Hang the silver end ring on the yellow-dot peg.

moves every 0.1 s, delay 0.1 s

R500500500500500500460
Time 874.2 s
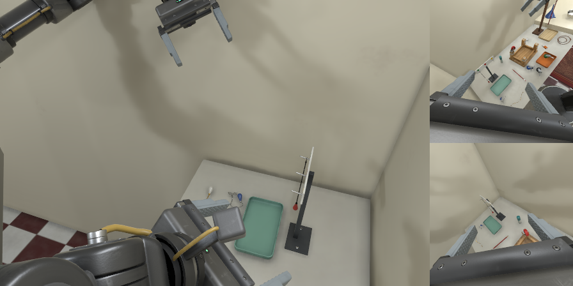C540 R512598315561553558560516422110e453560215 L494583421544561434410534472110e408565482

R500505497502501502460
R500512493506502506460
R499522490510503511460
R499530489513504515460
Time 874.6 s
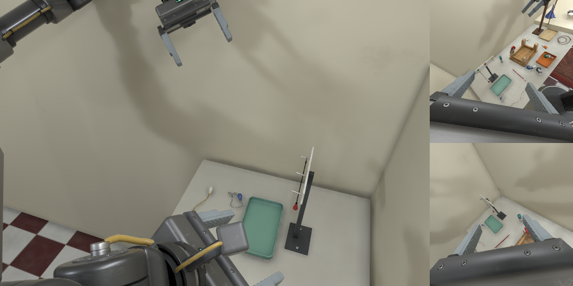C540 R512603313559554560556526422075e454571211 L494583421544561434410534472110e408565482

R498537494515504518460
R497540502516504521460
R497542510516505524467
R496542518515505526500
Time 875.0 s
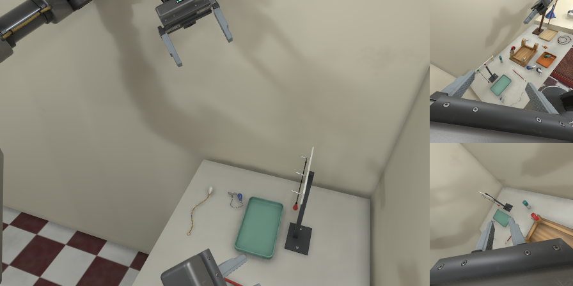C540 R512618312547554569541556428017e458606213 L494583421544562435410534472110e408565482

R495541526514505526500
R495540533513505526500
R496538540512505527500
R496538547511505528500e527544541
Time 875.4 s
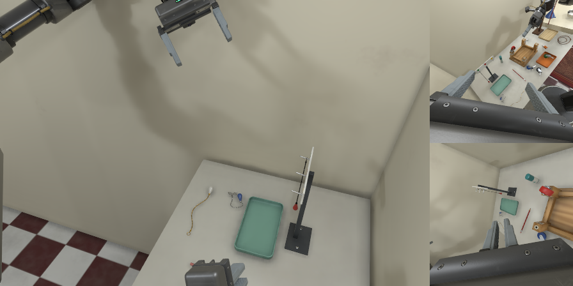C540 R510636327530555578507580441013e463618220 L494583421544561435410534472110e408565482

R496536553508505527500e529547549
R495534556506504526500e527544554
R495531557504504524500
R495530557503505524500
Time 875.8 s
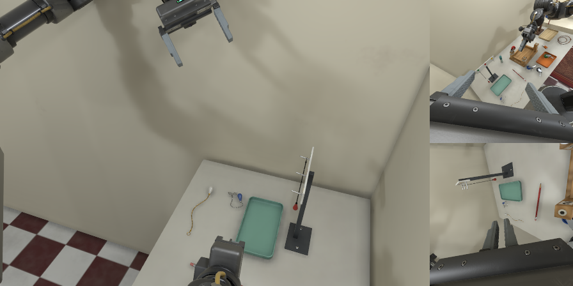C540 R508647346517556581478582447013e474635240 L494583421544561435410534472110e408565482

R496529557502505523500
R496528557501505522500
R497527559500505521500
R497526559498506520500
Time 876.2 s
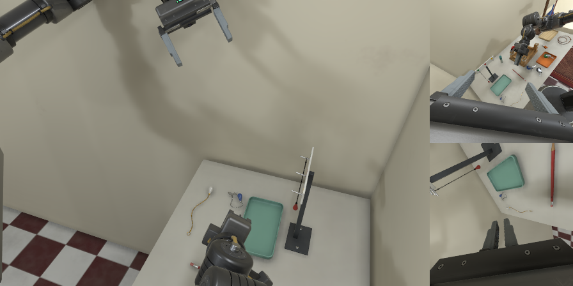C540 R507660372503558581448570452013e481644263 L494583421544561435410534472110e408565482

R497526559497506519500
R498526558497507519500
R499526557496507519500
R500526557495508519500
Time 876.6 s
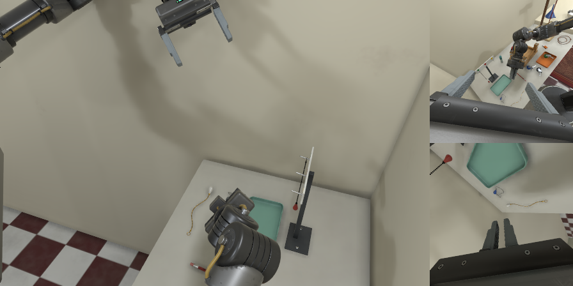C540 R506669393495561579429554454013e484648287 L494583421544561435410534472110e408565482

R500527556494509519500
R500529556493510519500
R502531555492512519500
R504533552491515519500
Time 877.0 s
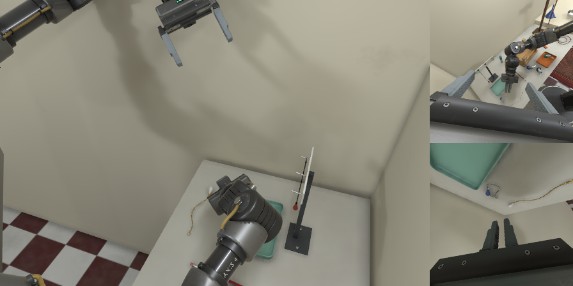C540 R507682418487566574411525462013e484644312 L494583421544561435410534472110e408565482

R504533542491516518500
R505530530491515515500
R506524517493513511500
R506517508495510508500
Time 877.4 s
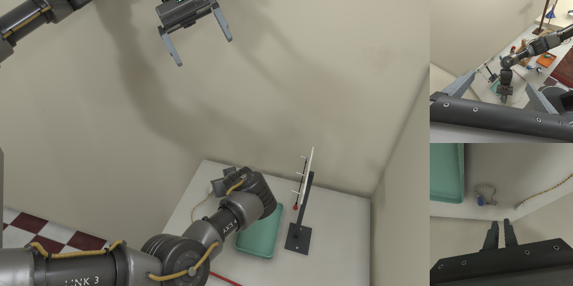C540 R508692429486571569403505476013e481637332 L494583421544561434410534472110e408565482

R504511502497507504500
hold
hold
R500500499500500500500
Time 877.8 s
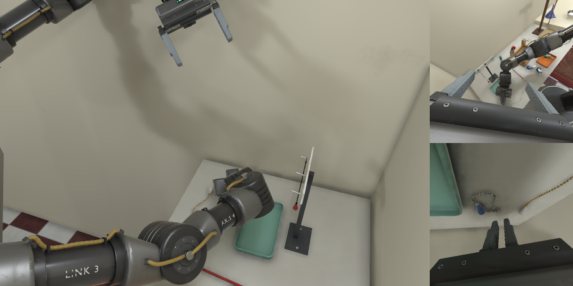C540 R509695429488572568402500482013e480636334 L494583421544561434410534472110e408565482

hold
R500500500
hold
hold
R500503500500498500503
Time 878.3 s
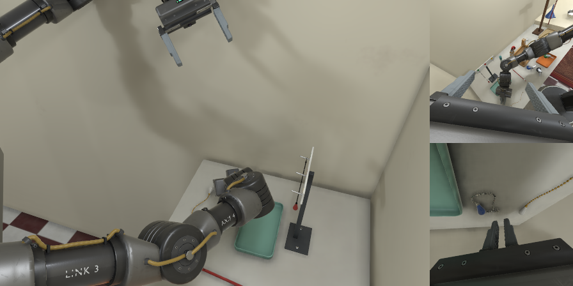C540 R509695429487572568402500482013e480636335 L494583421544561434410534472110e408565482

R500506501500496500500
R501509501500496500500
R501510501500497500500
R500510500
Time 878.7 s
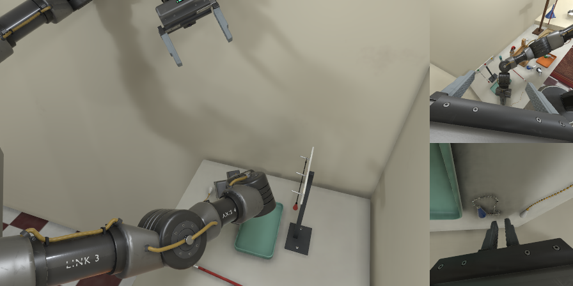C540 R509699430484572567403500477016e480630341 L494583421544561434410534472110e408565482

R500507500
R500506499
hold
R500502500
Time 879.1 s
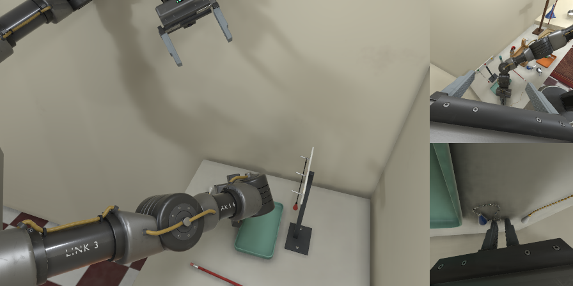C540 R509701430484572567403500477016e479628344 L494583421544561434410534472110e408565482

hold
hold
hold
R500500500500500500484
hold
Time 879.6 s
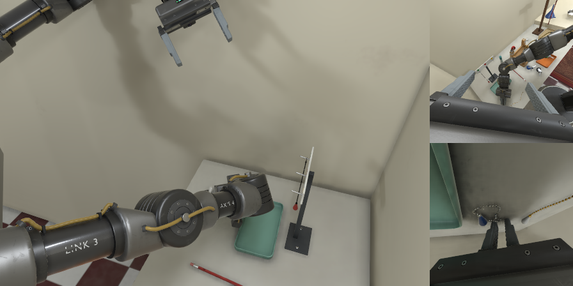C540 R509701430484572567403500477016e479627345 L494583421544561434410534472110e408565482

hold
hold
hold
hold
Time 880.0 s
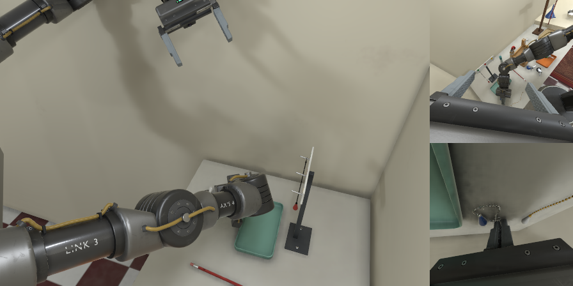C540 R509701430484572567403500477003e479627345 L494583421544561434410534472110e408565482

hold
hold
hold
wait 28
R499494500500499499500
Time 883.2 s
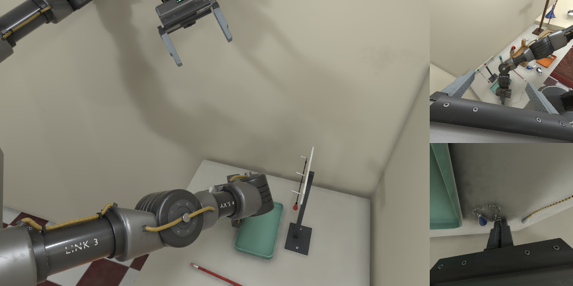C540 R509701430484572567403500477003e479627345 L494583421544561434410534472110e408565482

R500487500500499497500
R502477499499498494500
R503470499499496490500
R504463500498494485500
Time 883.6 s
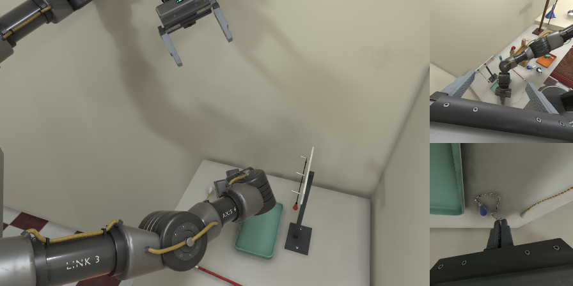C540 R510693430488574566404507474003e481633336 L494583421544561434410534472110e408565482

R504458500496493481500
R507451499493492477500
R509447497491491475500
R509447495489491474500
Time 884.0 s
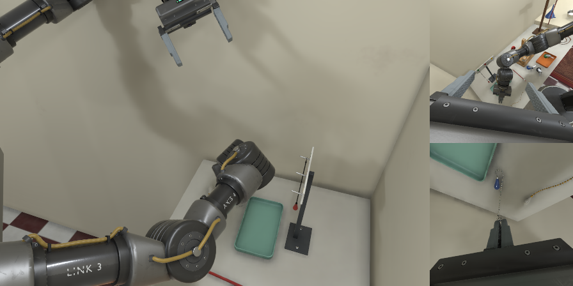C540 R512675429504581559413532462003e486629332 L494583421544561434410534472110e408565482

R509447493488492474500
R508448488487492475500
R506452481485493475500e513453505
R506460469484494475500e517445495
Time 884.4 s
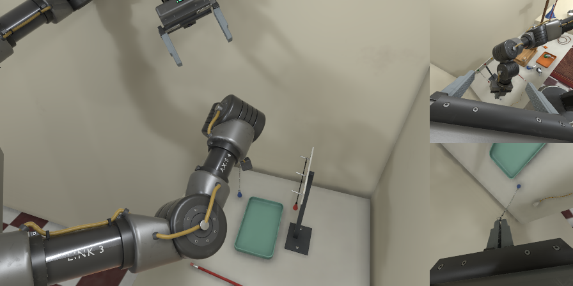C540 R516653423531584545436553445003e490614334 L494583421544561434410534472110e408565482

R509470458483495476500e518434487
R513480449481496478500e517430483
R517488445480497479500e509431486
R522493444479498479500e502439491
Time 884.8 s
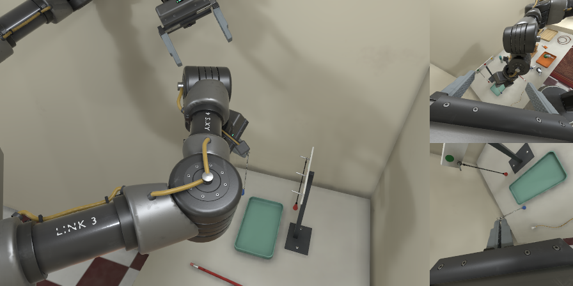C540 R521646404555579527457555428003e496589328 L494583421544561434410534472110e408565482

R526497446478499480500e496450499
R527499453479500483500e492460506
R527501460480501486500e491472509
R525501467483501489500e491481512
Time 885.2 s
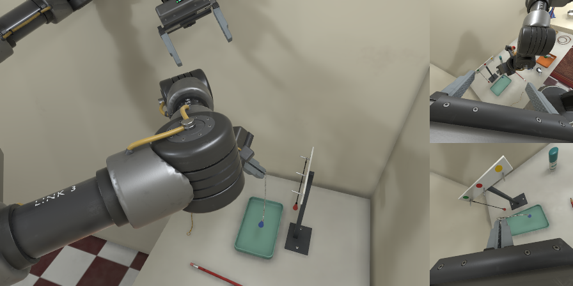C540 R531646386571570507468541414003e495573329 L494583421544561434410534472110e408565482

R521501474486501492500e493488510
R516501483490501495500e494490508
R511501489493501497500e495493507
R505501494497501498500e497496504
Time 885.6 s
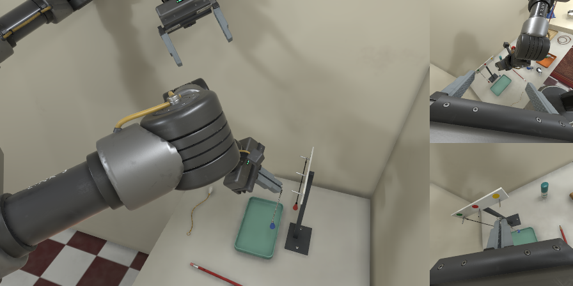C540 R536646380576565498470532410003e492569332 L494583421544561434410534472110e408565482

hold
hold
hold
hold
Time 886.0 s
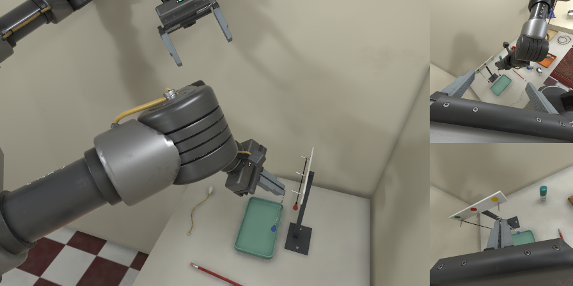C540 R537646379576565497470532410003e492568332 L494583421544561434410534472110e408565482

hold
hold
hold
hold
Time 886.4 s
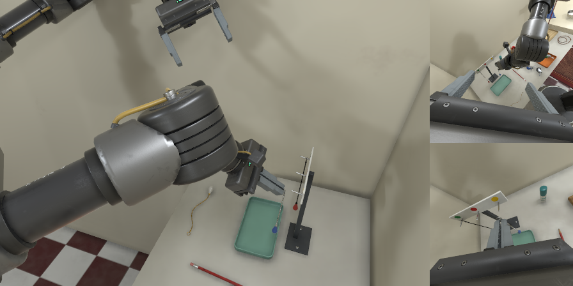C540 R537646379576565497470532410003e492568332 L494583421544561434410534472110e408565482

hold
hold
hold
hold
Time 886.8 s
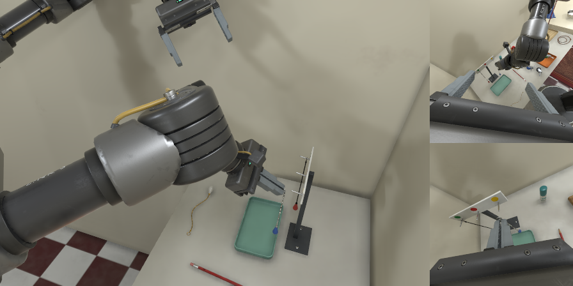C540 R537646379576565497470532410003e492568332 L494583421544561434410534472110e408565482

hold
hold
hold
hold
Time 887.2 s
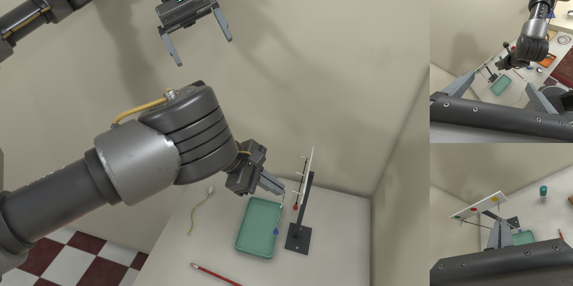C540 R537646379576565497470532410003e492568332 L494583421544561434410534472110e408565482

hold
hold
hold
hold
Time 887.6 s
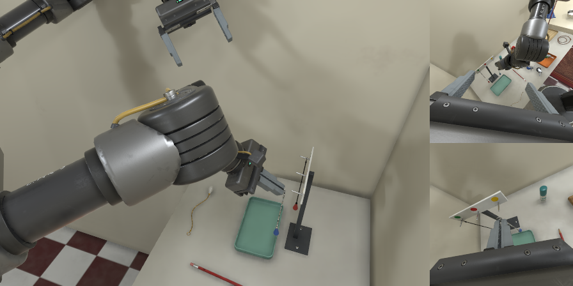C540 R537646379576565497470532410003e492568332 L494583421544561434410534472110e408565482

hold
hold
hold
hold
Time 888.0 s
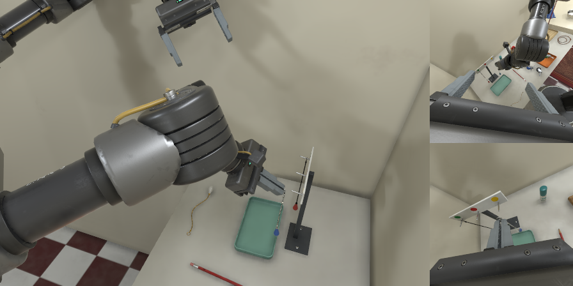C540 R537646379576565497470532410003e492568332 L494583421544561434410534472110e408565482

hold
hold
hold
hold
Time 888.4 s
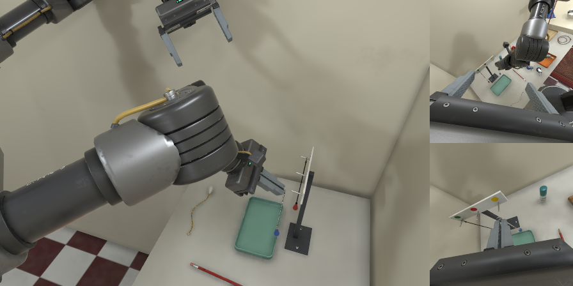C540 R537646379576565497470532410003e492568332 L494583421544561434410534472110e408565482

hold
hold
hold
hold
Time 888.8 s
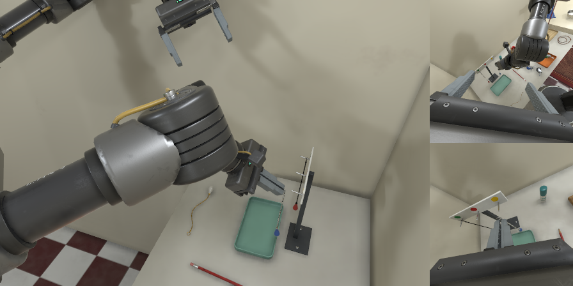C540 R537646379576565497470532410003e492568332 L494583421544561434410534472110e408565482

hold
hold
hold
hold
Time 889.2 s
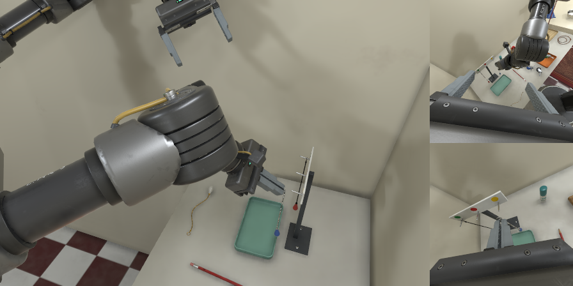C540 R537646379576565497470532410003e492568332 L494583421544561434410534472110e408565482

hold
hold
hold
hold
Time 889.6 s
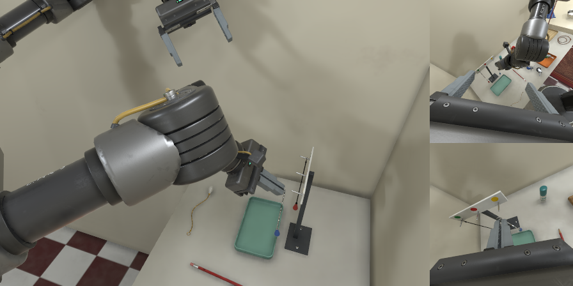C540 R537646379576565497470532410003e492568332 L494583421544561434410534472110e408565482

hold
hold
hold
hold
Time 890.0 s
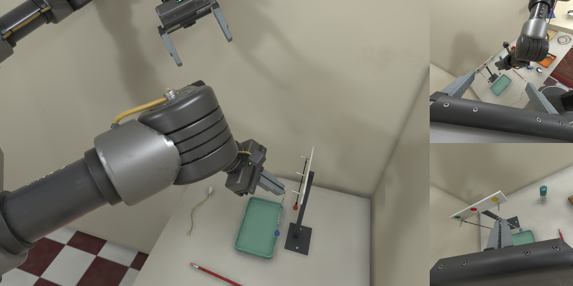C540 R537646379576565497470532410003e492568332 L494583421544561434410534472110e408565482

hold
hold
hold
hold
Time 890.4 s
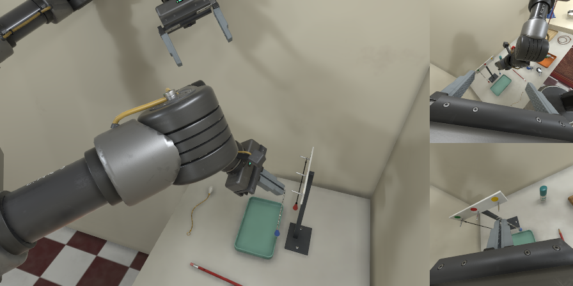C540 R537646379576565497470532410003e492568332 L494583421544561434410534472110e408565482

hold
hold
hold
hold
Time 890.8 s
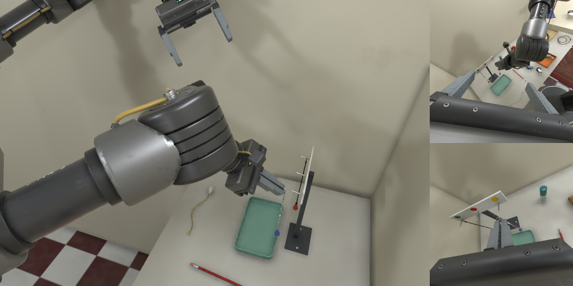C540 R537646379576565497470532410003e492568332 L494583421544561434410534472110e408565482

hold
hold
hold
hold
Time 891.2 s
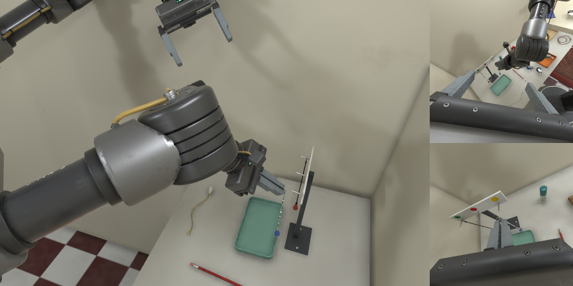C540 R537646379576565497470532410003e492568332 L494583421544561434410534472110e408565482

hold
hold
hold
hold
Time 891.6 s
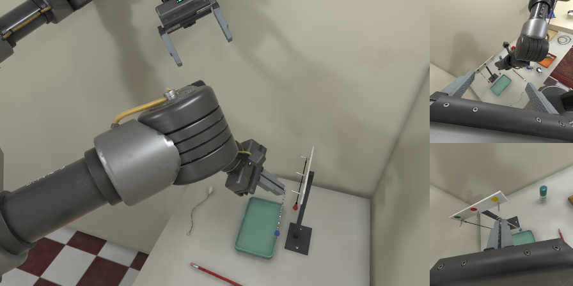C540 R537646379576565497470532410003e492568332 L494583421544561434410534472110e408565482

hold
hold
hold
hold
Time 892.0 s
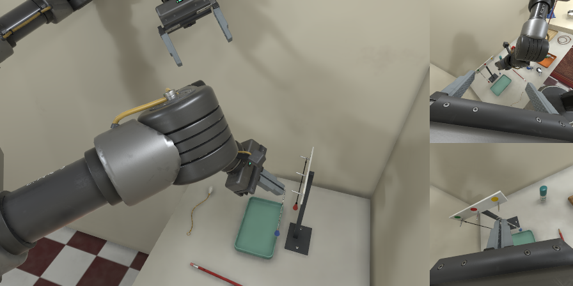C540 R537646379576565497470532410003e492568332 L494583421544561434410534472110e408565482

R502500499
R504500498499500499500e498496502
R505501498e496493504
R506501498e497493502
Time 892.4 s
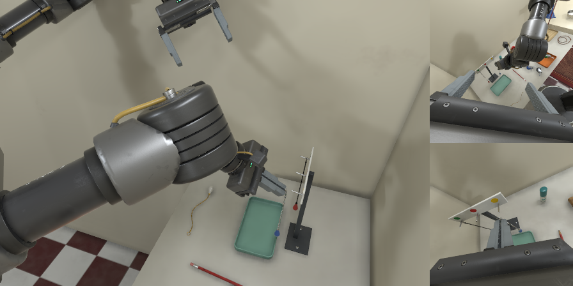C540 R538646379577564497470532410003e491567333 L494583421544561434410534472110e408565482

R506501498e498495501
R506500497e499496500
R506501497e498494500
R506501497e498494500
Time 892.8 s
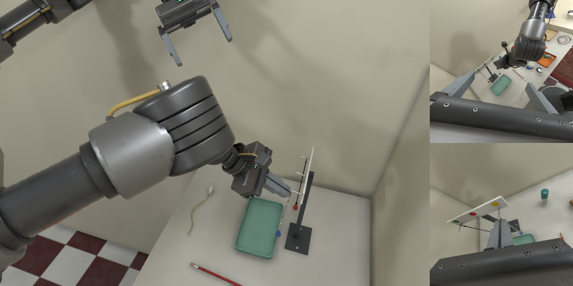C540 R541647378577564497470532410003e491565333 L494583421544561434410534472110e408565482

R506501498
R505501499
R505502498
R505502498
